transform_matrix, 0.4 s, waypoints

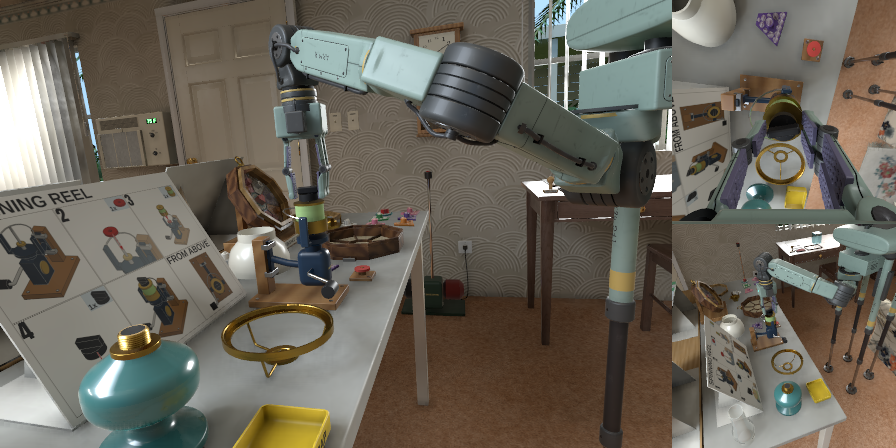R 730 -63 218, 0 0 -100, -99 15 0, 45. Camera 653 715 306, 4 -98 -20, -100 -2 -8
matrix: -0.145 -0.989 0.000 0.730 -0.989 0.145 0.004 -0.063 -0.003 0.001 -1.000 0.218; gripper: 0.045

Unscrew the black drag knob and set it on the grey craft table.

matrix: -0.876 -0.481 0.001 0.729 -0.481 0.876 0.002 -0.063 -0.002 0.001 -1.000 0.219
